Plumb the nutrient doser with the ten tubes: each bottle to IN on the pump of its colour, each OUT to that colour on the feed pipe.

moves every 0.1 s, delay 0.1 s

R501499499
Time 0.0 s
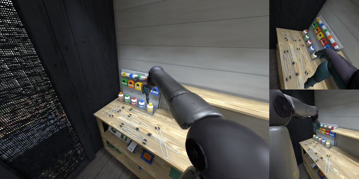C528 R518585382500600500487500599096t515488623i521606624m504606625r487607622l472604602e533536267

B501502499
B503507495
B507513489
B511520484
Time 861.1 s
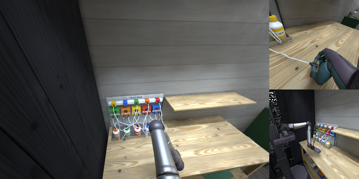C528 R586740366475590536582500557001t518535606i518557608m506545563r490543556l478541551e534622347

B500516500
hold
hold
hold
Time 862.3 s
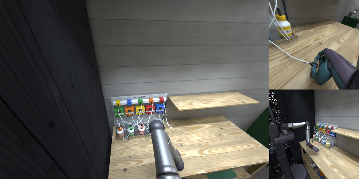C528 R585740365475590536583501556001t518535606i518557608m506545563r490543556l478541551e533621347

R466492486500523500500
R464498485500524500500e445492492
R464501485500524500500e439498488
R464504485500524500500e439500485
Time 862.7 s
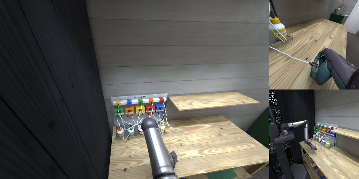C528 R576737362485590541594500533001t518535606i518557608m506545563r490543556l478541551e519615345

R464506485500524499500
R464508485500524500500t502519489i505480485
R466509485500523500500
R472510487500520500500e432519463
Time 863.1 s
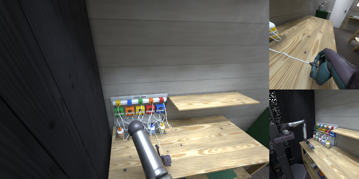C528 R563739357499590544600500503001t518535606i518557608m506545563r490543556l478541551e493617337

R478510491500517500500e437525461
R483509494500514499500
R485510495500512500500
R489516497501508501500
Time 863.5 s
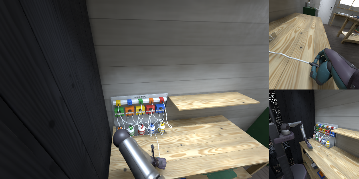C528 R557741354508590543599499485001t518535606i518557608m506545563r490543556l478541551e477623327

R496521497
R500522498
R502519498t501514492i503485490
R501512499t500504498i501495498
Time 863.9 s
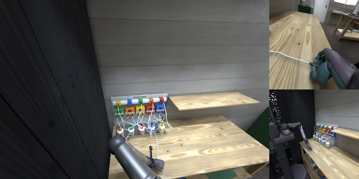C528 R554747353510590543598500478001t518535606i518557608m506545563r490543556l478541551e474629324

Rt500499500i500501500
R501501499t500496501i499503500
Rt500494500i499506499m500500501
Rt500491501i499509499m500499505r500499502l501498503
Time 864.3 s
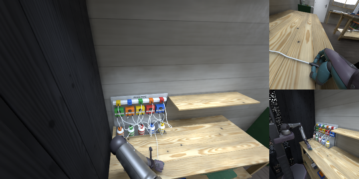C528 R554751353510590543597500478004t518533606i518559609m506545563r490543556l478541551e475631325

Rt500495500m500500506r500498506l500498505
Rt500499500i500504500m500500506r500498504l500499504
R501498499m500500506r500498506l500499506
R501493499i500499500m500499505r500499505
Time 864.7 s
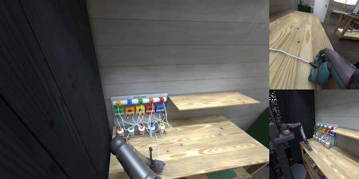C528 R554750353510590543597500478015t517526607i517567608m506544569r490541560l478540555e475631325

R500486497
R499474489m500500502
R497468482r500500501
R498473484r500500501
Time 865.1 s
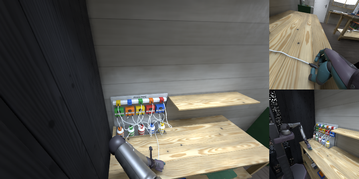C528 R553747352510590543597500478013t518527607i517567608m506543574r490540565l478539559e473629323

R499485490
Rl501500501
hold
hold
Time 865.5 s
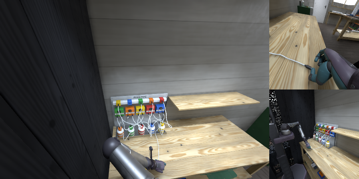C528 R553740348510590543597500478013t518527607i517567608m506544574r490540566l479539559e468626318

hold
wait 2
R502500499
hold
hold
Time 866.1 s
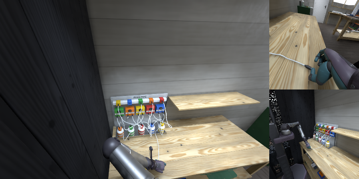C528 R553740348510590543597500478013t517527607i517567608m506544574r490540566l479539560e468626318

hold
R502497501495495502500
R503495502489490504500
R504493503485485506500
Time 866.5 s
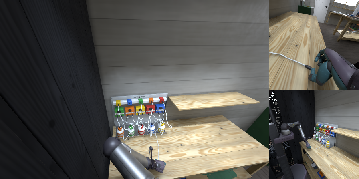C528 R553739348507592539598500482013t517527607i517567608m506544574r490540566l479539560e471622321

R504494503484483507500
R503495503485482507500
R502496504485482507500
R502496504485482507500
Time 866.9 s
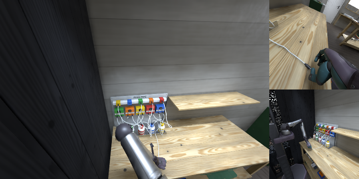C528 R553738349495597524600505499013t517527607i517567608m506544574r490540566l479539560e483612331

R503496504486481507500
R504497504486481507500
R503497505487480507500
R503498505488480508500
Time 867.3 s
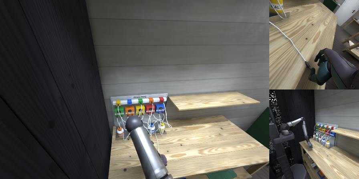C528 R553737350484599505597515519013t517527607i517567608m506544574r490540566l479539560e498603337

R503498505488480508500
R503498505489480508500
R502498505489479508500
R502499505490479508500
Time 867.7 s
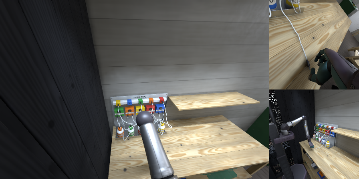C528 R553737351476596486589527538013t517527607i517567608m506544574r490540566l479539560e513597340

R502499505491479509500
R503500505492479509500
R502500505492479509500
R502500505493478509500
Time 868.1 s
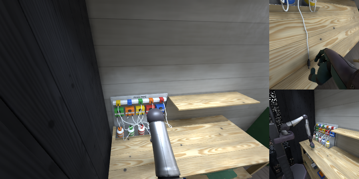C528 R554737352473591470574540554013t517527607i517567608m506544574r490540566l479539560e528593341

R501500505494478509500
R501500505494478510500
R501501504495478510500
R501501504495478510500
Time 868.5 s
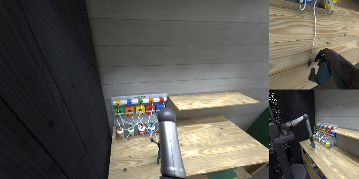C528 R554737353473585455553552567013t517527607i517567608m506544574r490540566l479539560e543592340

R501501504496478510500
R501501504497479510500
R501501504498479511500
R501501503499478511500
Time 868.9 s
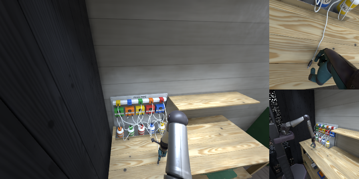C528 R554737354476580445528560575013t517527607i517567608m506544574r490540566l479539560e557594338

R500501503499478511500
R500501503500478511500
R500502503500479511500
R500502503501479512500
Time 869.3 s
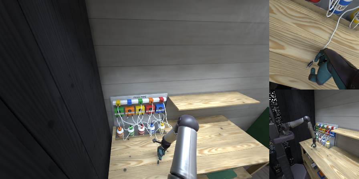C528 R554738355482576438500563578013t517527607i517567608m506544574r490540566l479539560e571598334

R500502502502479512500
R500501502503479512500
R499502502503479512500
R499502502503479512500
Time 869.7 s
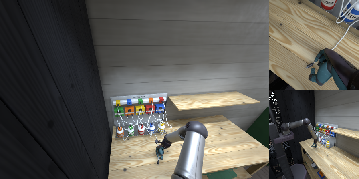C528 R554738356487576436473559576013t517527607i517567608m506544574r490540566l479539560e581605329

R499502501504479512500
R500502501505479513500
R500502500506480513500
R500502501506480513500
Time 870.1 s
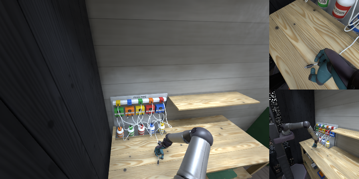C528 R555739357492577437447550568013t517527607i517567608m506544574r490540566l479539560e589613325

R500502500506481513500
R500502500507481513500
R500502499508481514500
R500502499509481514500
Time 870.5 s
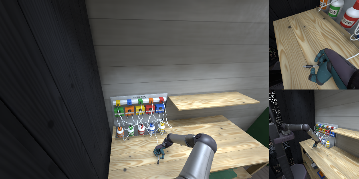C528 R555740358494580441426536557013t517527607i517567608m506544574r490540566l479539560e594621321

R500502499509482514500e510527487
R500502499509482514500
R500503499510483514500
R500504499510484514500
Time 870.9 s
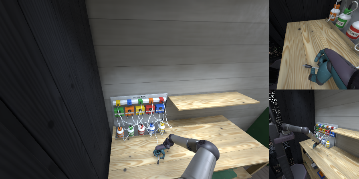C528 R555742358492585448411517542013t517527607i517567608m506544574r490540566l479539560e597630316

R501505499510485513500
R500504498507490509500
hold
hold
